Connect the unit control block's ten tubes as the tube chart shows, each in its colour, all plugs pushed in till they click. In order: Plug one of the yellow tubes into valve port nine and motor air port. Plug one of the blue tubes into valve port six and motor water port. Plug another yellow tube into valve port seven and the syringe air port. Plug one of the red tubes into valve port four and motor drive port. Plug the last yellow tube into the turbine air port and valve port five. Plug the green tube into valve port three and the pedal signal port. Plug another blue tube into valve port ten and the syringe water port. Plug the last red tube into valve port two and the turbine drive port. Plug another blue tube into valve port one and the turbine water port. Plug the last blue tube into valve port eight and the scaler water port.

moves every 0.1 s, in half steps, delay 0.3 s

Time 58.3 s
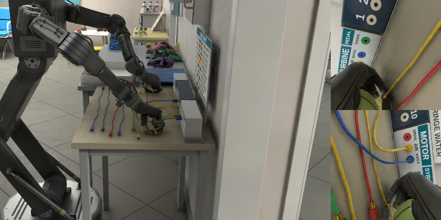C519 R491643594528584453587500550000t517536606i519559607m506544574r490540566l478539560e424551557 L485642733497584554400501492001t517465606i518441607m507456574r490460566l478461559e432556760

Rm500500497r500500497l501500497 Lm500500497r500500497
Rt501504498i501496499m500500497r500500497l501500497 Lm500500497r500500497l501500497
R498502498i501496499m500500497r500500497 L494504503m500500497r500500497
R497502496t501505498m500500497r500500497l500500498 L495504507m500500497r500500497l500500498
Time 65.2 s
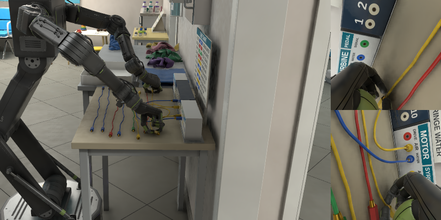C519 R491644594528584453586500550000t518537605i519555606m506545563r490542556l478541551e424551557 L486642731497584554400500494001t517465606i518441607m507456574r490460566l478461559e432557759

Lt500503500i500504500
Lt500500499i500501499
Lt501497498i501502498m500500498r500500498l501499498
Lt501494497i501504497m500500497r500500497
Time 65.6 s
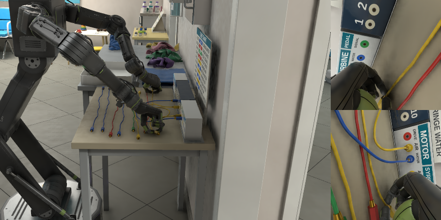C519 R491644594528584453586500550000t518537605i519555606m506545563r490542556l478541551e424551557 L486642731497584554400500494000t517463607i519445608m507456574r490460566l478461559e432557759

Lm500500497l501499497
L497500505m500500497r500500497
L497500506m500500497r500500497l500500498
Lm500500497l500500498
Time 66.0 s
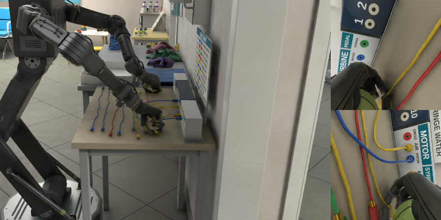C519 R491644594528584453586500550000t518537605i519555606m506545563r490542556l478541551e424551557 L485642731497584554400500494000t517464606i519445607m507456572r490460563l479460558e432557759

Lm500500497r500500497l500500498
hold
Lm500500497r500499497l500499498
R495500497 L496498503502500500500
R488488498494498497500 L488484502508504501500i501504499m500500497r499499498l500499498e506486497
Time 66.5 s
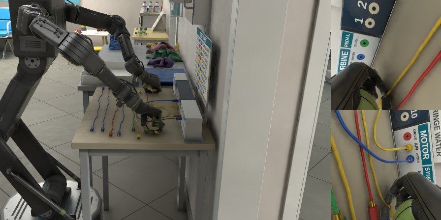C519 R491644594528584453586500550000t518537605i519555606m506545563r490542556l478541551e424551557 L485642731497584554400500494000t517464606i519445607m507456567r491460559l479460554e432557760

R476474499487494494500t500503499r499501500l500501499 L473470498514508500500t501496498m500499498r499499499e508480497
R450466501480488489500i500497499 L445464493522512499500t500497499i500503499l500499499e506484497
R420470503478484485500t500501500i500499500m500500501l500500501e461506469 L416468493526516500500t500498499i499502499m500500501r500499501l500500501e504492497
R406480503480482487500m500500503r500500502l501499502e448518463 L402478491522516499500i500502499m500500503r500500502
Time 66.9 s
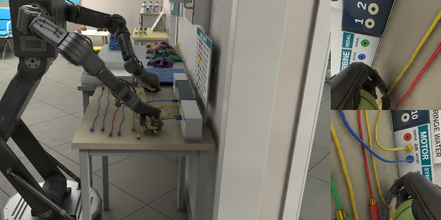C519 R489642593529582451586500551000t518537605i519555607m506545563r490542556l478541551e424551556 L484640731498582558400500497000t517464606i519445607m507456564r490459557l478459552e432556759

R407488501487482492500i500498500r500499503l501499502 L402488491516518500500t501497499l501501502
R422494503494482497500t500502499i500497499r500499502 L416492489510520501500t501496499i501503499
R438494506498484498500t500503499e454508474 L436492487505524503500m500500499r500499500l501500500
R463492511500486500500t500504499i501496498m500500499r500501499 L463490479503530506500t500495498i500504498r500499499l500499499
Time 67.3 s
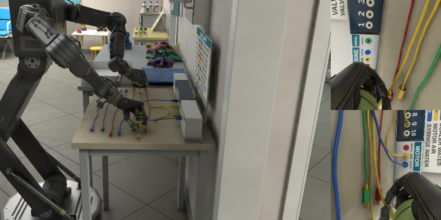C519 R473636594543571445579500561000t518537605i519555607m506545565r490543557l478541552e416552550 L466634730507571570400501509000t517464606i519445607m507456565r490458558l478459553e433554760

R484488512500488502500t500503499i501497498l500500499 L486486474503534506500i500505498m500500498r500499498l500499498e494494515
R496486515500488502500 L500486470501534506500t500496498i500503498e489498520
R502484516500488502500t500502499i500498499m500500501l500500501 L506486471501534508500t500497498m500500501r500501500l500501500e488496518
R506482515500488502500m500499502r500499501 L510486468503536506500i500503499m500500502r500501502l500501502e491494519
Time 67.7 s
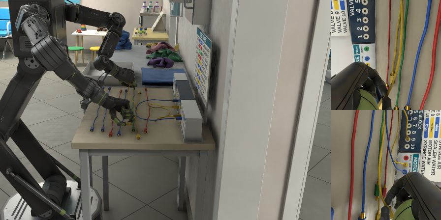C519 R462634595550570449571500570000t518537606i519555608m506545565r490542558l478541553e406553544 L455632726520569570404498529000t518464607i519445608m507456565r490458558l479459553e432554761

R510482513500488502500m500499503r500499502 L512486468503536506500t500497499m500501503e489496520
R514484510500486502500l501500501 L516486468501536506500i501503499r500500502e487494520
R519484507500486502500 L519486465501536506500e490490517
R523486505502486502500 L521486465501536506500e497480510
